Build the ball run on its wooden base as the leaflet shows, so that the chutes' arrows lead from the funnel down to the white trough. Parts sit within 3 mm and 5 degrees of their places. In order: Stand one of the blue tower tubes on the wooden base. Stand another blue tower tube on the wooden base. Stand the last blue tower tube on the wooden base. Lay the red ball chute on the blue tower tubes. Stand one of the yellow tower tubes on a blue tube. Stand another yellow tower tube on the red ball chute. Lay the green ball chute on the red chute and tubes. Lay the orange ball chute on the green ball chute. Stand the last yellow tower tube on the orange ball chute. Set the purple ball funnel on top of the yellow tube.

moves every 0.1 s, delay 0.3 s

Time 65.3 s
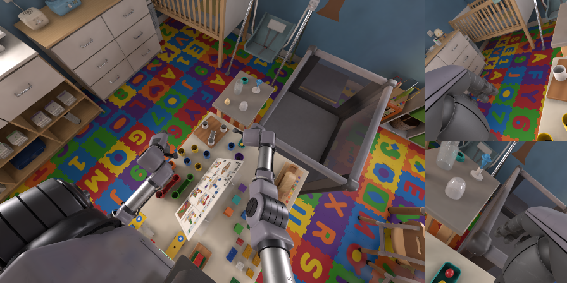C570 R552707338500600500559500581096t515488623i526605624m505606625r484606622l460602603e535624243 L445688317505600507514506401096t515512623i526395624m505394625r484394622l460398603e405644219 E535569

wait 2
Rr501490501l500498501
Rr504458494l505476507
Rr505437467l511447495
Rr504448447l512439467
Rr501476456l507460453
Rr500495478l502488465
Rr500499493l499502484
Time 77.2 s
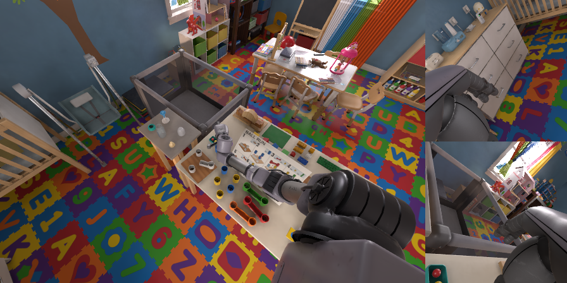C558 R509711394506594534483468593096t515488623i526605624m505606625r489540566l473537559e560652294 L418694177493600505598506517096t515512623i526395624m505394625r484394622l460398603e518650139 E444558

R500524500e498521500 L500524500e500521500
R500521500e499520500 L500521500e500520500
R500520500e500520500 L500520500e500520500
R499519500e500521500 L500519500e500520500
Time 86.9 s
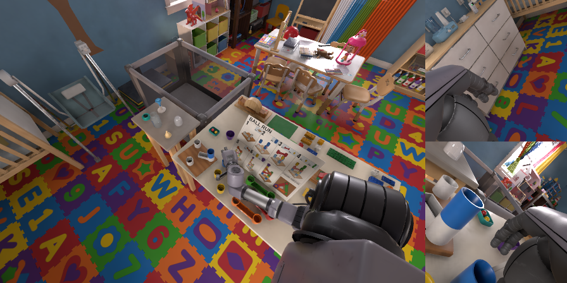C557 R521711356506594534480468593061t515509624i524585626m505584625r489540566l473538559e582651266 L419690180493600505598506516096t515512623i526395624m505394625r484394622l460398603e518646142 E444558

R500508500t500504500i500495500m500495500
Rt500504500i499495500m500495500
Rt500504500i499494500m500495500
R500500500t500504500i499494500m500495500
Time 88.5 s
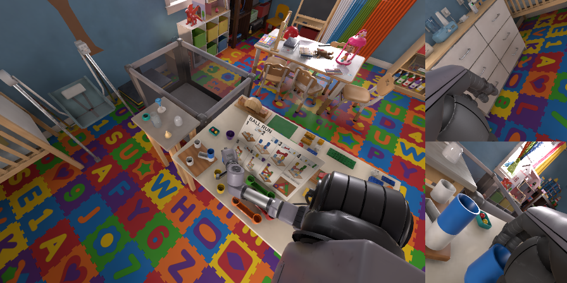C557 R520706356506594534480468593036t515519624i523571626m505570625r489540561l473538555e583651266 L419690180493600505598506516096t515512623i526395624m505394625r484394622l460398603e518646141 E444558

R463470527500496500500
R459477530500495500500t502515497r500501498l500501498
R458482532500495500500
R458486531500495500500
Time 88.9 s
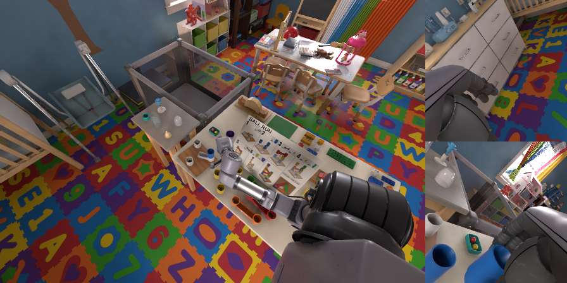C557 R510687363504594534476468592036t515519624i523571626m505570625r488541558l473538553e579652271 L419690180493600505598506516096t515512623i526395624m505394625r484394622l460398603e518646141 E444558

R456490532500494500500
R458503530500494500500r500501500l500501499
R463518527500495500500
R473533519500497500500
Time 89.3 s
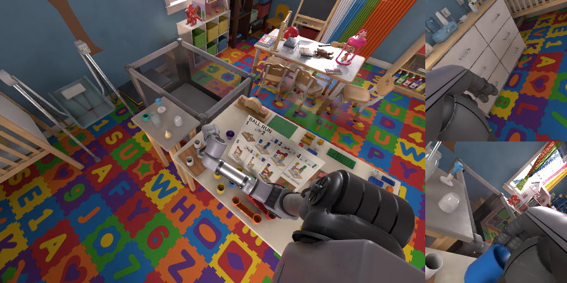C557 R492680377502594533469469590036t515519624i523571626m505570625r488542556l472539552e562653283 L419690180493600505598506516096t515512623i526395624m505394625r484394622l460398603e518646142 E444558

R485542511500498501500
R494541504
R499534500
R500519499
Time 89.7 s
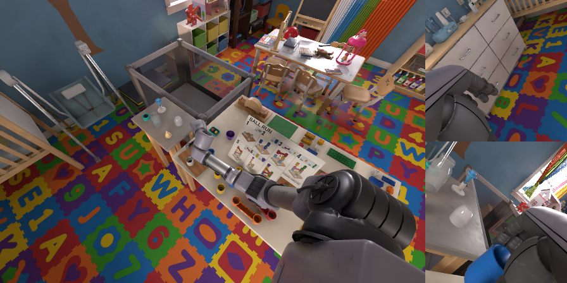C557 R478689388500594533463469588036t515520624i523571626m505570625r488543556l472540551e545650292 L419690180493600505598506516096t515512623i526395624m505394625r484394622l460398603e518646142 E444558

hold
R500501500
hold
R501502500
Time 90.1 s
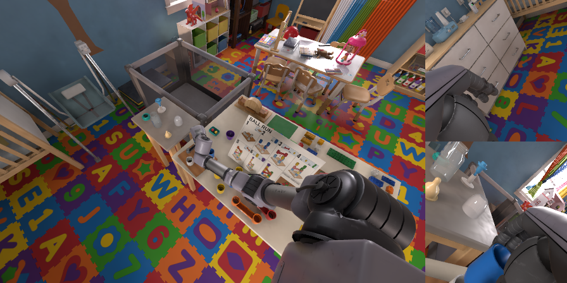C557 R477701388499594533463469588036t515520624i523571626m505570625r488543556l472540551e541649293 L419690180493600505598506516096t515512623i526395624m505394625r484394622l460398603e518646142 E444558

R501506501499500500500
R502512501498500500500
R501514501498500500500
R500514501
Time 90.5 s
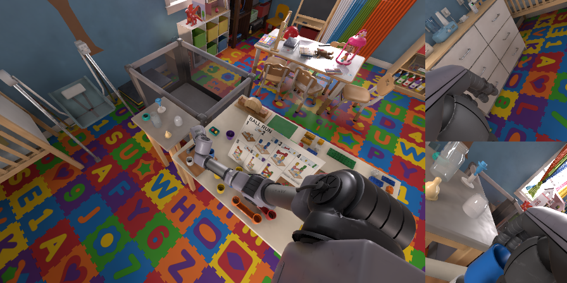C557 R477701388499594533463469588036t515520624i523571626m505570625r488543556l472540551e541649293 L419690180493600505598506516096t515512623i526395624m505394625r484394622l460398603e518646142 E444558

R500512500
R500510499
R500505500
hold
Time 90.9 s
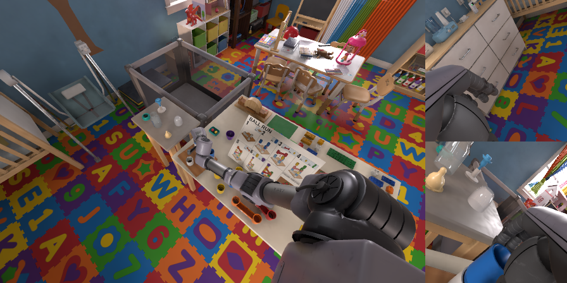C557 R477707389499595531463471588036t515519624i523571626m505570625r488543556l472540551e540648294 L419690180493600505598506516096t515512623i526395624m505394625r484394622l460398603e518646142 E444558

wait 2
Rt500508499i500496499m500497499
R500500500t500499500i500499500m500499500
Ri500501500m500501500
R500499500
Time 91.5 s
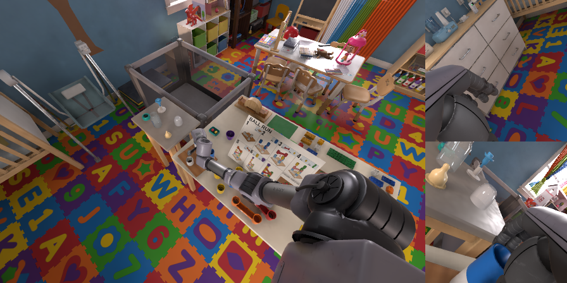C557 R477709389499595531463471588036t515520624i523571626m505570625r488543556l472540551e539647295 L419690180493600505598506516096t515512623i526395624m505394625r484394622l460398603e518646142 E444558

Rt501500500i500501500m500501500
R500496500t500499500i500501500m500501500
R500488500t500495500i501506500m500506500
R501478500t500492500i501509500m500510500r500498504l500499504
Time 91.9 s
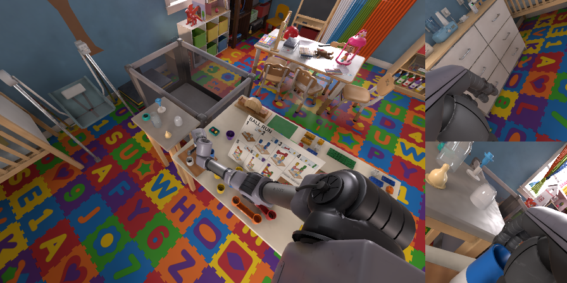C557 R477709389499595531463471588040t515518624i523573626m505572625r488543556l472540551e539647295 L419690180493600505598506516096t515512623i526395624m505394625r484394622l460398603e518646142 E444558

R503466497500499500500t500490500i501511500m500512500r500497506l501497505
R506460493i501508500m500509500r500497507l501498506
R516467481500497500500t500497500r500499506l500499505
R526480468500496500500
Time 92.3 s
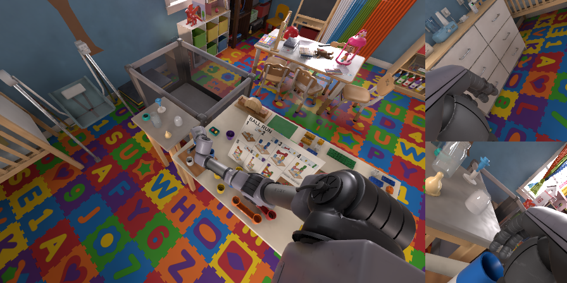C557 R478702389499595531463471588052t515512624i523580626m505579625r488542558l472539553e541648294 L419690180493600505598506516096t515512623i526395624m505394625r484394622l460398603e518646142 E444558

R533496460499495500500m500501500l500500502
R535504458499494500500r500500501l500500501
R535507459500494500500
R535508458500495500500
